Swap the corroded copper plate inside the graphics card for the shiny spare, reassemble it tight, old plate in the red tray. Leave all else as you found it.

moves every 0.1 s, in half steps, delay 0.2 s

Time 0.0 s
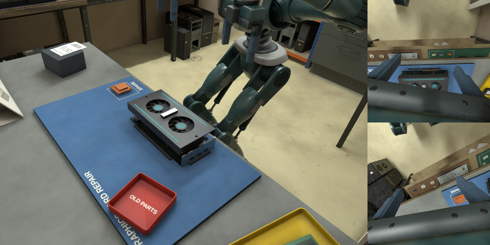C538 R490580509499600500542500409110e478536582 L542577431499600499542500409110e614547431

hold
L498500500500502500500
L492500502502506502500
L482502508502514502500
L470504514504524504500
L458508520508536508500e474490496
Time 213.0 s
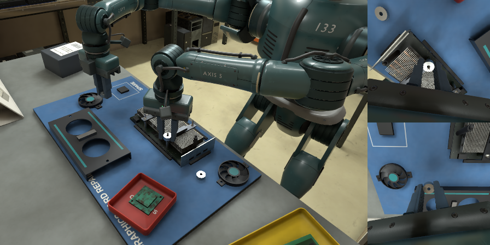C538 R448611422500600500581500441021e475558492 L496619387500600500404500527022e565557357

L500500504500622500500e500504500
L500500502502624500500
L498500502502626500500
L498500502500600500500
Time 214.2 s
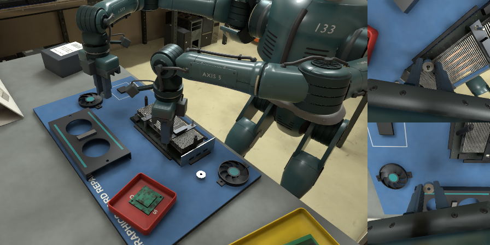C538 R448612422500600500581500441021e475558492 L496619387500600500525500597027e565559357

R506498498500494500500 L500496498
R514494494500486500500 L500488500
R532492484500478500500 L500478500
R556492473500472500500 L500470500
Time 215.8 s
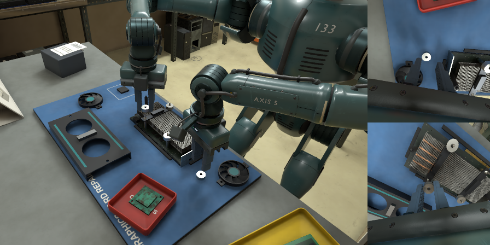C538 R480612407499600500600501491021e474557481 L516618364500600500448500585031e585556335

hold
hold
R498504500 L498506500
R496508502 L498514498
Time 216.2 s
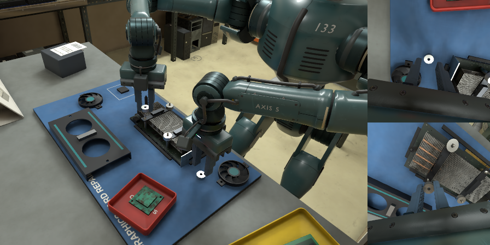C538 R480612407499600500600501491021e474557481 L517622363500600500436500577031e586557334

R496516502 L498524498
R500522502 L498528500
R500524500 L500526500
R500524500 L500518500
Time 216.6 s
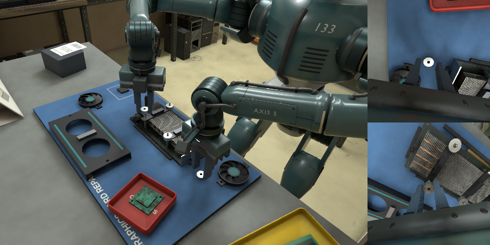C538 R479613407499600500600501491021e474558481 L517624363500600500437500577031e586558334

R500518500 L500510500
R500514500
hold
hold
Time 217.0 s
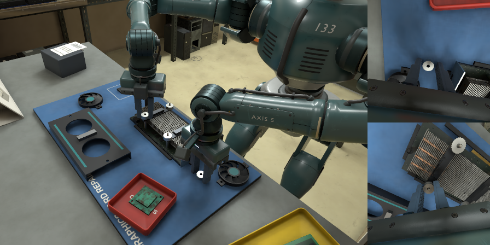C538 R479619407500600500600500491021e474560481 L517629363500600500437500577031e585561334

L500500500498500500469
hold
hold
hold
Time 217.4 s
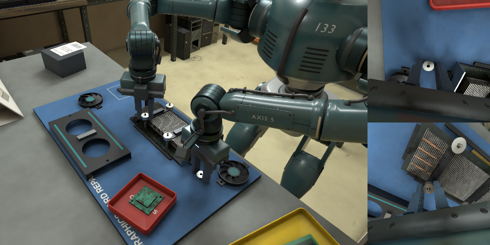C538 R479619407500600500600500491021e474560481 L517629363500600499437500577023e585561334

hold
hold
R498502500500550502500 L500486500
R498502500500600502500 L500474500500494500500
R498502500500622500500 L500474500500470500500
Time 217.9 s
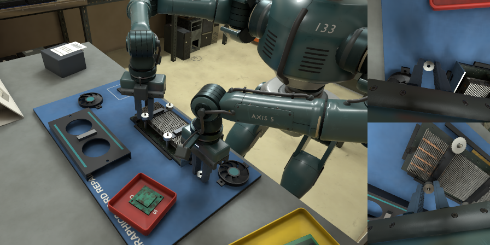C538 R479619407500600500600500491021e474560481 L517629363500600499437500577022e585561334

R498502500500622500500e500494500 L500486500500438500500e500484502
R498502500500622502500 L502486500500408500500e504480500
R498502500500624502500 L504482502500390500500e502484500
R498502500500622500500 L508482504500382500500e506484498
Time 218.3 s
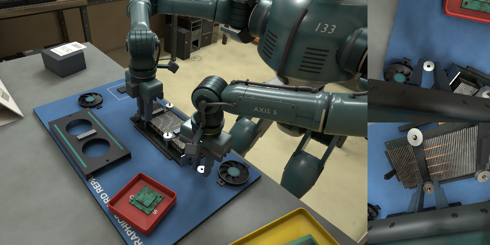C538 R479619407500600500555500416021e474560481 L517624363500600499416500554022e586558334

R498502500502622500500 L510482506500378500500e508478498
R498502502502624500500 L512484506498376500500
R498502502500624500500 L514486506498378500500
R498502502502624500500 L516488508500378500500e508482498
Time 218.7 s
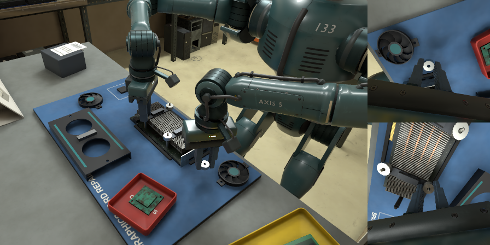C538 R479619407500600500470500405021e474559481 L519620364500600500404500471022e587554334

R498502502502624500500 L514486508500378500500e512474498
R498502502502624500500 L514486508498378500500
R498502502502624500500 L516488508498376500500
R498502502502622500500 L516490508500378500500e512480498
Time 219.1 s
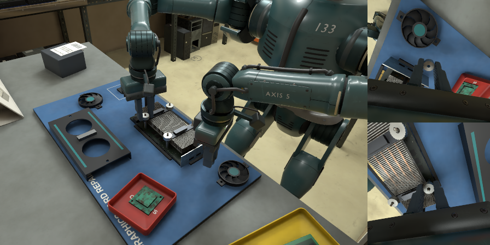C538 R479619407500600500407499464021e474559481 L522617366500600500462500408022e589550333

R498502502502624500500 L516490508500376500500e512474500
R498502502502624500500 L516488510498378500500e510472502
R498502502502626500500 L518488508498378500500e512472502
R498502502502626500500 L518490508500376502500e514472502
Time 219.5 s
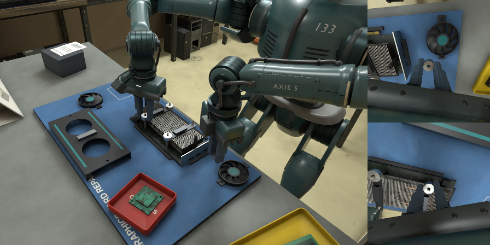C538 R479619407499600500413500549021e474559481 L525615367500600500547500412022e591545333

R498502502502622500500 L516490508500378500500e512472504
R500502502502622500500 L512488508500378500500e506472508
R500502502502616500500 L512490506498380500500e506472508
R500502502502574500500 L508494504498396500500e504476508
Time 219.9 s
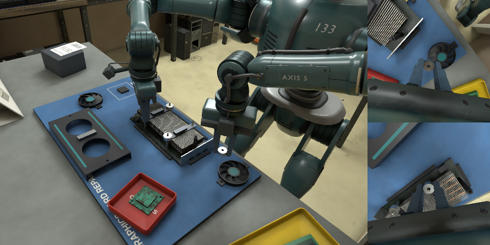C538 R479619407500600500484500599021e474559481 L529612369500600500598500482022e593539334

L506496502500418500500e502480508
L502498502500452500500
R500502502502500500510
R500502502502500500505
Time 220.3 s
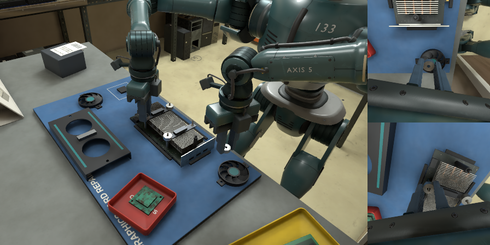C538 R479619407499600499528501596021e474558481 L531611370500600500590500544022e594534335

hold
hold
hold
hold
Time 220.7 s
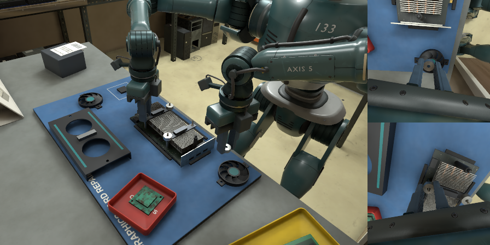C538 R479619407499600500528500596023e474558481 L531611370500600500586500550022e594533336

R500500500500492500509
R500496500500450500500
R502492504502404500500
R502488502500380500500
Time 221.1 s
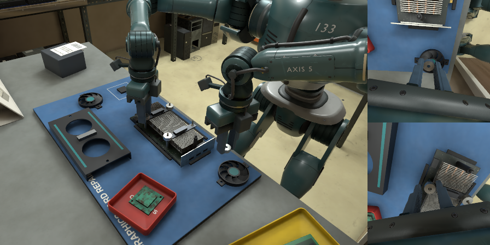C538 R479619406499600499526501596030e474558481 L531611370500600500587500550022e594533336

R500490500500376500500e500496502
R500494500500374500500e500496502
R500496500500376500500
R500500500500376500500 L500500500
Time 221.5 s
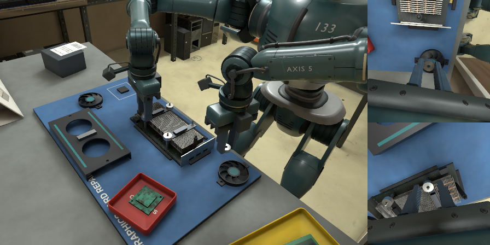C538 R479618407499600500451499587035e474558481 L531611370500600500587500550022e594533336

R500500498500378498500e500500502
R500500500500376498500
R500500500500376500500
R500500500500378500500
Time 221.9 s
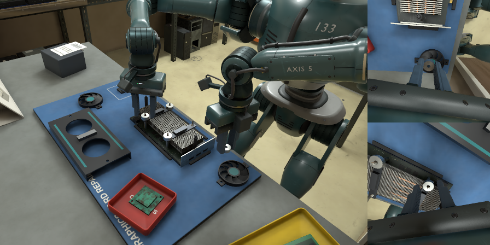C538 R479617407500600500400500505035e474559481 L531611370500600500587500550022e594533336

R500500500500378500500e500498500
R500500500500376500500
R500500500500376500500
R500502500500376498500
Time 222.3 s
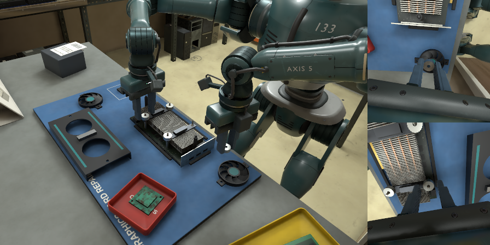C538 R479617407499600500426500433035e474559481 L531611370500600500587500550022e594533336

R500500500500378498500e500500502
R500500500500378500500
R500500500500378500500
R500504500500378500500
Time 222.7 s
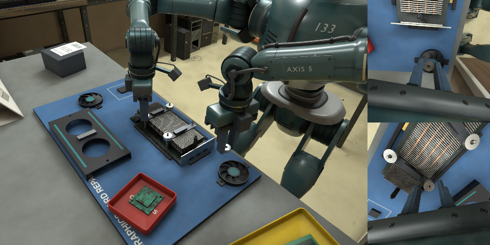C538 R479617407500600500518500402035e474560481 L531611370500600500587500550022e594533336

R500506500500376500500e500500500
R500510500500374500500
R500508500500386500465
R500506500500426500500
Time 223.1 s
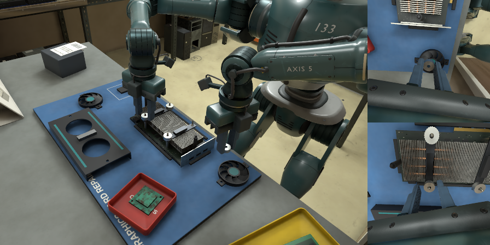C538 R479618407499600500588501453035e474560481 L531611370500600500587500550022e594533336

R500502500
R500500500500496500500
hold
hold
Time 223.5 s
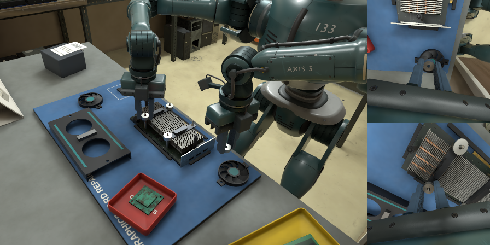C538 R479619407499600500600501495021e474561481 L531611370500600500587500550022e594533336

R498500500500550500500
R498500500500600500500e500496502
R498500500500622500500
R498500500500626500500
R498500500500626500500
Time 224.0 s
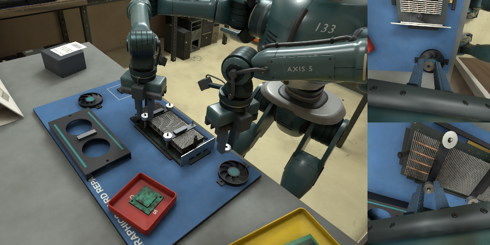C538 R479619407499600500593501462021e474561481 L531611370500600500587500550022e594533336

R498500500500624500500e500496502
R498500500500626500500
R498502500500626502500
R498502502500626502500e500498502
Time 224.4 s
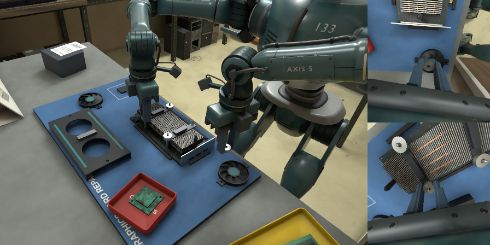C538 R479619407500600500528500404021e474561481 L531611370500600500587500550022e594533336

R498502502500624500500
R498502502500624500500
R498502502502624500500e500498500
R498502502502624500500
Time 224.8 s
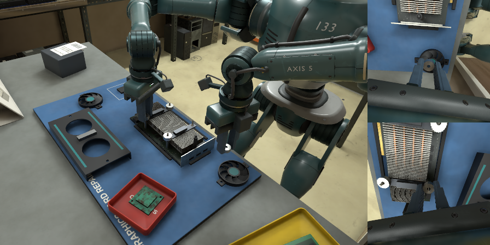C538 R479619407499600500442499419021e474560481 L531611370500600500587500550022e594533336

R498502502502624500500
R498502502500626500500e500496502
R498502502500624500500
R498502502502624500500
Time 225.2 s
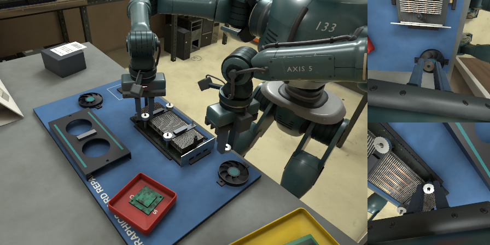C538 R479619407500600500400500495021e474560481 L531611370500600500587500550022e594533336

R498502502502624500500
R498502502502624500500e502494500
R498502502500626502500
R498502502502624502500 L500498500500498500500
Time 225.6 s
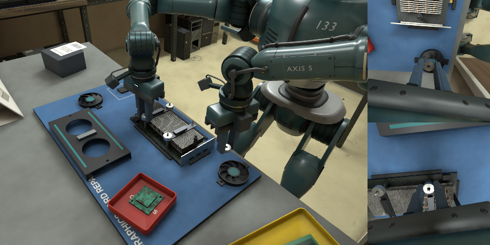C538 R479619407500600500433500574021e474560481 L531611370500600500587500550022e594533336

R500502502502614500500
R500502502500572500500
R500502502500530500510
R500502502502506500505
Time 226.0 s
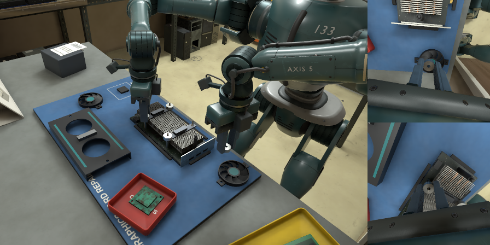C538 R479619407499600500515500599021e474559481 L531611370500600500586500551022e594534336

R500500500
L500500500
R500498500500490500508
R500496502500448500500
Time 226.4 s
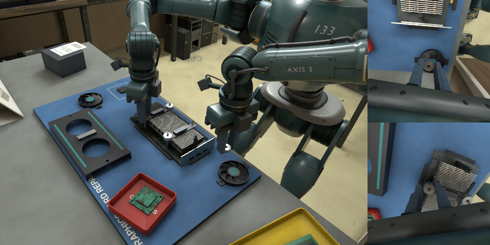C538 R479619407499600500529500596026e474559481 L531611370500600500586500551022e594534336

R500492502500404500500e500494502
R502490500500380500500e500492500
R500490498500376500500e500494500
R500496500500378498500
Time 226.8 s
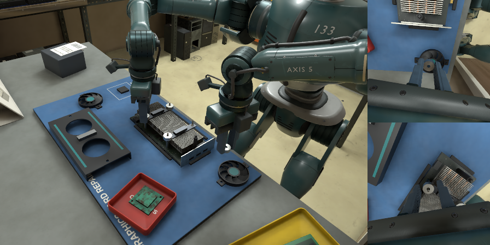C538 R479619407499600500494500600034e474559481 L531611370500600500586500551022e594534336

R500498500500376498500
R500500500500376500500
R500500500500378500500
R500500500500376500500e500498502
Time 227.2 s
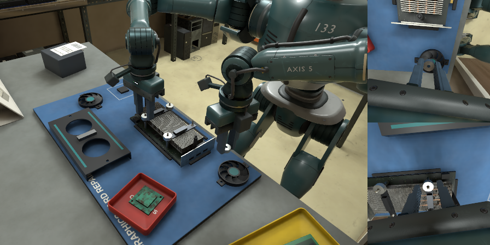C538 R479617407500600500418500557034e474559481 L531611370500600500586500551022e594533336

R500500500500376500500
R500500500500376500500
R500500500500374498500
R500500500500378498500e500498502
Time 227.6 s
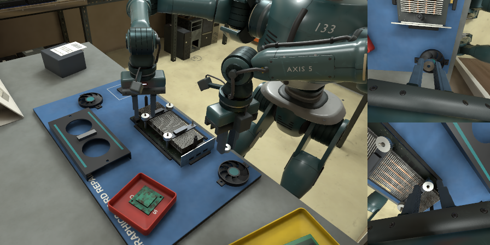C538 R479617407499600500401499483034e474559481 L531611370500600500586500551022e594533336

R500500500500378500500
R500500500500376500500
R500500500500378500500
R500500500500378500500
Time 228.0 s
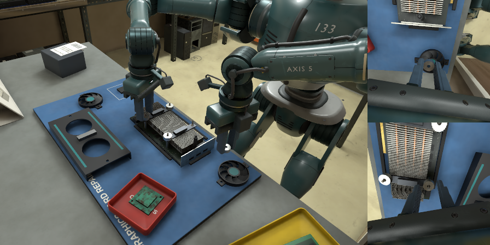C538 R479617407499600500463500407034e474560481 L531611370500600500586500551022e594533336

R500500500500376500500e500498502
R500504500500376498500
R500508500500378498500
R500510500500378500500
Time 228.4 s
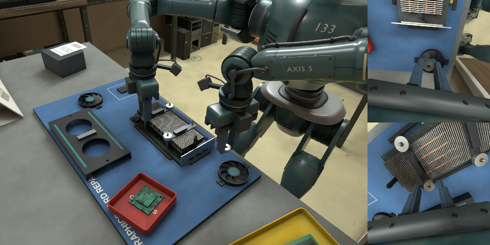C538 R479617407499600500539501408034e474560481 L531611370500600500586500551022e594533336

R500510500500386500466e500500500
R500506500500426500500
R500500500500470500500
hold
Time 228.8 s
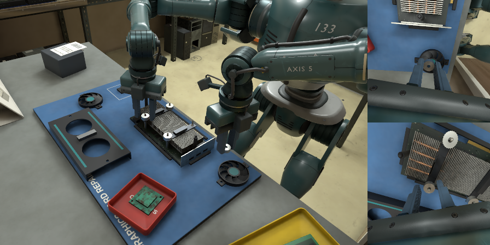C538 R479619407499600500596501472034e474561481 L531611370500600500586500551022e594533336

hold
hold
R498500500500508500500
R498500500500550500500
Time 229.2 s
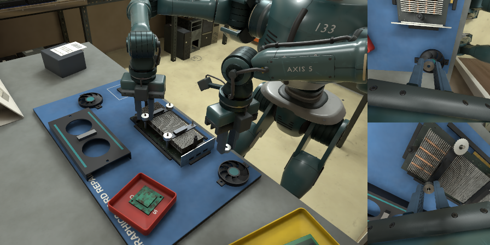C538 R479619407499600500600501495021e474561481 L531611370500600500586500551022e594533336

R498500500500596500500
R498500500500620500500
R498500500500624500500
R498500500500626500500e500496502
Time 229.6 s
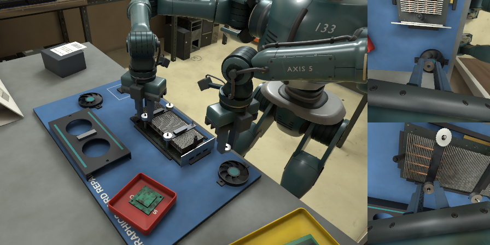C538 R479619407500600500588500452021e474561481 L531611370500600500586500551022e594533336

R498500500500626500500
R498500500502626500500
R498500500502626500500
R498500502502626502500e500496502
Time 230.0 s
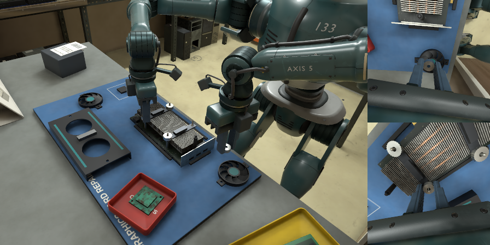C538 R479619407500600500528500404021e474561481 L531611370500600500586500551022e594533336

R498500502502624502500
R498500502502624502500
R498500502500626500500e500496502
R498500502500624500500
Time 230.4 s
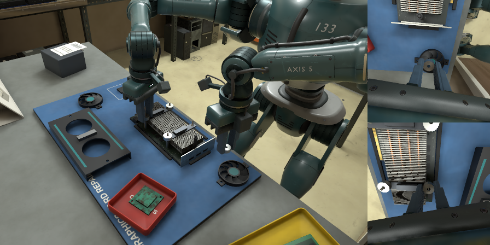C538 R479620407499600500433500426021e474561481 L531611370500600500586500551022e594533336

R498500502502624500500
R498500502502626500500
R498500502502628500500e500496502
R498500502500628500500
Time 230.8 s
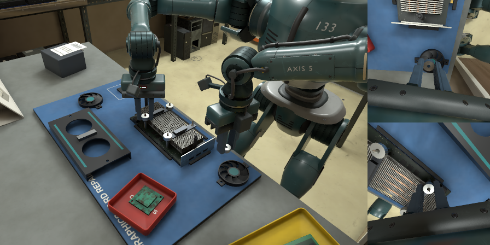C538 R479620407500600500400500493021e474561481 L531611370500600500586500551022e594533336

R498500502500624500500
R498500502502624500500
R500500502502626500500e500494502
R500500502502624500500
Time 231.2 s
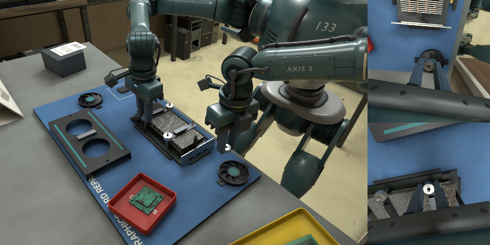C538 R479620407500600500442500582021e474561481 L531611370500600500586500551022e594533336

R500500502502616502500
R500500502502574502500
R500500502502530500500
hold
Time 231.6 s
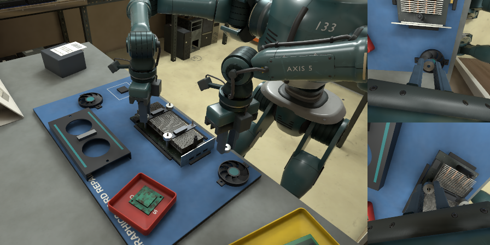C538 R479620407499600500522500597021e474560481 L531611370500600500586500551022e594533336

hold
R500500500500500500510
R500500500500500500505
hold
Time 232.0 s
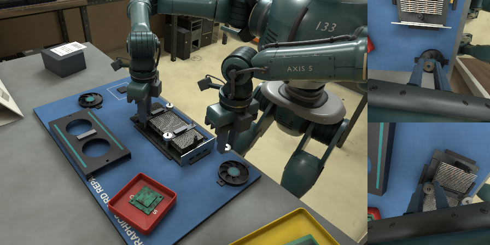C538 R479620407499600500528500596021e474560481 L531611370500600500586500551022e594533336

R500500502
R500500502502490500508
R500496502502450500500
R500492504502404500500e500496504
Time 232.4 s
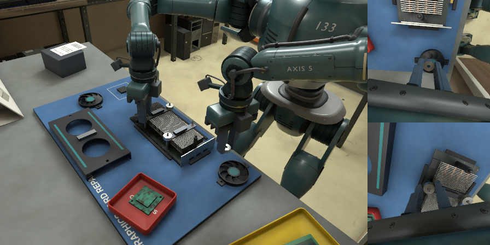C538 R479620407499600500527501596026e474560481 L531611370500600500586500551022e594533336

R500488502500382498500e500494504
R500492500500378498500e500496502
R500496498500376500500e500500502
R500498500500376500500
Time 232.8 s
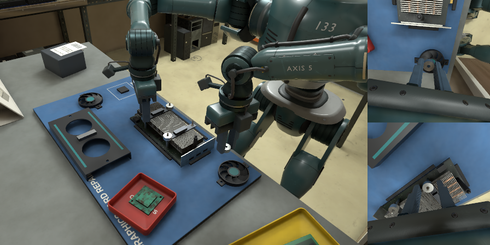C538 R479618407500600500461500592034e474560481 L531611370500600500586500551022e594533336

R500498500500376500500
R500498500500376500500e500500502
R500500500500378500500
R500500500500376500500
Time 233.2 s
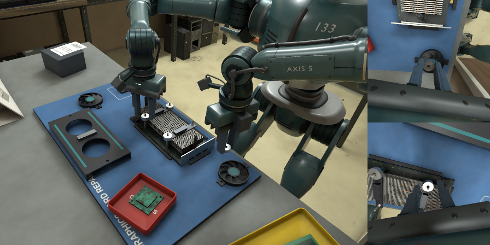C538 R479618407499600500404499527034e474560481 L531611370500600500586500551022e594533336

R500500500500378498500e500498502
R500500500500376498500
R500500498498376500500
R500500500500374500500
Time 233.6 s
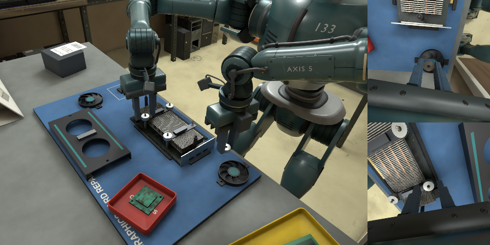C538 R479618407499600500419500442034e474560481 L531611370500600500586500551022e594533336

R500500500500376500500e500498502
R500500500500376500500
R500500500500376500500
R500500500500376500500
